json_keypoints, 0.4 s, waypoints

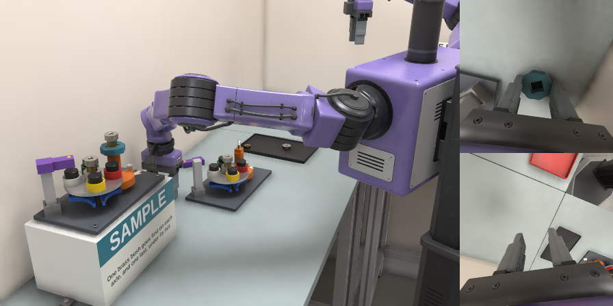R 449 -349 325, 0 0 -100, -82 57 0, 40. L 523 368 14, 0 0 -100, 89 45 0, 45. Base. Camera -473 1036 653, 68 -61 -41, -68 -74 -1
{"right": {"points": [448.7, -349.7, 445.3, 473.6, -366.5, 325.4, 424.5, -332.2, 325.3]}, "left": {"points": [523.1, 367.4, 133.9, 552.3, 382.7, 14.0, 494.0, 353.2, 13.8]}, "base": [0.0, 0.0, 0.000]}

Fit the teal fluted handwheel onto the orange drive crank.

{"right": {"points": [448.8, -349.7, 445.3, 473.7, -366.5, 325.4, 424.6, -332.2, 325.3]}, "left": {"points": [500.8, 306.9, 255.3, 526.6, 315.5, 135.2, 474.1, 298.0, 135.4]}}
